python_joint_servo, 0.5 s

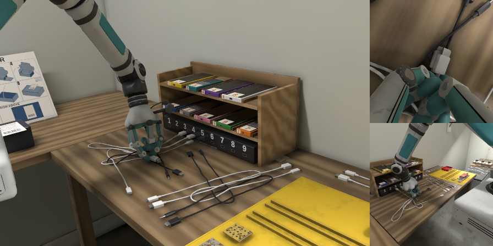R joints -25 42 102 153 -53 61, 532 125 12, -5 -43 -90, -96 25 -7, 4, tips 0 -2 140, -21 7 91, 9 12 149, 14 3 116, 10 -8 116. Torso joints 641. Base. Camera 159 -779 459, 45 82 -34, 86 -50 -7
arm.servo_j([-0.445, 0.729, 1.778, 2.674, -0.933, 1.056])
arm.gripper.move(0.004)
arm.move_thumb(0.000, -0.002, 0.140)
arm.move_index(-0.021, 0.007, 0.091)
arm.move_middle(0.009, 0.012, 0.149)
arm.move_ring(0.014, 0.003, 0.116)
arm.move_little(0.010, -0.008, 0.116)
torso.move(0.641)
base.move(0.000, 0.000, 0.000)

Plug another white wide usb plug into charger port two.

arm.servo_j([-0.462, 0.695, 1.835, 2.671, -0.914, 1.082])
arm.gripper.move(0.003)
arm.move_thumb(0.000, 0.003, 0.137)
arm.move_index(-0.021, 0.006, 0.094)
arm.move_middle(0.007, 0.011, 0.147)
arm.move_ring(0.013, -0.003, 0.112)
arm.move_little(0.012, -0.005, 0.112)
